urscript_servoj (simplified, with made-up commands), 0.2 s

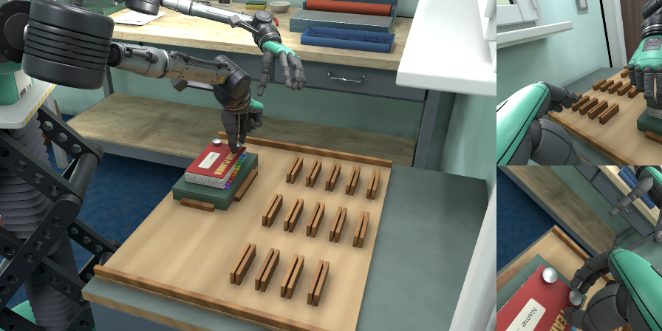R joints 92 41 -113 96 110 -32 -35, 470 -53 84, 0 3 -100, 26 97 3, 25, tips 15 27 125, 23 67 125, 6 67 126, -10 40 66, -21 39 60. L joints 62 39 -67 57 141 -60 -63, 573 128 135, -14 -61 -78, -55 71 -45, 96, tips 15 12 123, 21 -106 124, 4 -106 125, -13 -107 122, -28 -104 102. Torso joints 322. Base. Camera 446 -974 580, 5 86 -52, 100 -6 0
right: servoj([1.6027, 0.7214, -1.9689, 1.6744, 1.9168, -0.5585, -0.6192])
right: rq_move(188)
right: set_thumb([0.015, 0.027, 0.125])
right: set_index([0.023, 0.067, 0.125])
right: set_middle([0.006, 0.067, 0.126])
right: set_ring([-0.010, 0.040, 0.066])
right: set_little([-0.021, 0.039, 0.060])
left: servoj([1.0770, 0.6785, -1.1679, 0.9934, 2.4609, -1.0410, -1.1059])
left: rq_move(0)
left: set_thumb([0.015, 0.012, 0.123])
left: set_index([0.021, -0.106, 0.124])
left: set_middle([0.004, -0.106, 0.125])
left: set_ring([-0.013, -0.107, 0.122])
left: set_little([-0.028, -0.104, 0.102])
set_torso([0.322])
set_base([0.000, 0.000, 0.0000])

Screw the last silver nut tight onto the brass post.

right: servoj([1.4421, 0.6834, -1.7486, 1.5233, 2.0371, -0.8321, -1.0385])
right: rq_move(189)
right: set_middle([0.006, 0.067, 0.125])
left: servoj([1.0769, 0.6791, -1.1673, 0.9925, 2.4617, -1.0419, -1.1069])
set_torso([0.323])
set_base([0.000, 0.000, -0.0001])
